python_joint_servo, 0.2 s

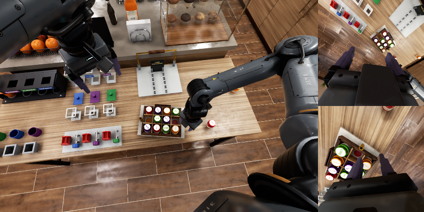R joints 73 63 -108 127 -66 -26 56, 294 -281 881, 0 0 -100, -100 -7 0, 49. L joints 127 -6 -114 70 -78 44 163, 508 -49 1244, 0 0 -100, 0 -100 0, 94. Torso joints 735. Base. Camera 207 -36 1605, 32 -24 -91, -60 -80 0
right.servo_j([1.267, 1.097, -1.887, 2.214, -1.156, -0.456, 0.972])
right.gripper.move(0.049)
left.servo_j([2.219, -0.110, -1.986, 1.217, -1.359, 0.770, 2.842])
left.gripper.move(0.094)
torso.move(0.735)
base.move(0.000, 0.000, 0.000)

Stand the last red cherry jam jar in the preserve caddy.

right.servo_j([1.239, 1.283, -1.898, 2.243, -1.088, -0.462, 0.790])
left.servo_j([2.220, -0.111, -1.986, 1.216, -1.360, 0.770, 2.842])
